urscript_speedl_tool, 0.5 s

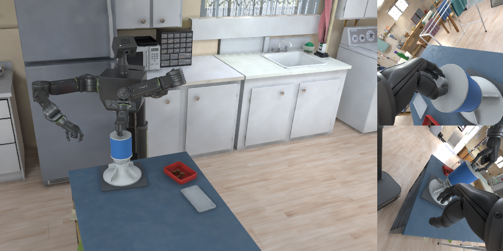R -576 999 1774, 0 100 0, 100 0 5, 44, tips 13 11 105, 20 68 105, 6 68 105, -8 33 56, -18 33 50. L -315 924 1730, 2 100 -2, 1 2 100, 19, tips 12 -25 104, 20 -57 105, 4 -56 104, -8 -36 47, -18 -35 43. Base. Camera 1202, 2 45 89, 100 -4 0

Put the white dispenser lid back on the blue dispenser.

speedl(in_tool([0.000, 0.000, 0.000, 0.00, 0.00, 0.00]), a=5) # right
rq_move(116) # right
set_thumb([0.000, 0.000, 0.000]) # right
set_index([0.000, 0.000, 0.000]) # right
set_middle([0.000, 0.000, 0.000]) # right
set_ring([0.000, 0.000, 0.000]) # right
set_little([0.000, 0.000, 0.000]) # right
speedl(in_tool([-0.003, 0.016, -0.067, 0.00, 0.00, 0.00]), a=5) # left
rq_move(86) # left
set_thumb([0.001, 0.045, 0.003]) # left
set_index([0.000, -0.037, 0.002]) # left
set_middle([0.002, -0.037, 0.002]) # left
set_ring([0.000, 0.003, 0.010]) # left
set_little([-0.001, 0.004, 0.008]) # left
set_base([0.000, 0.000, 0.000])
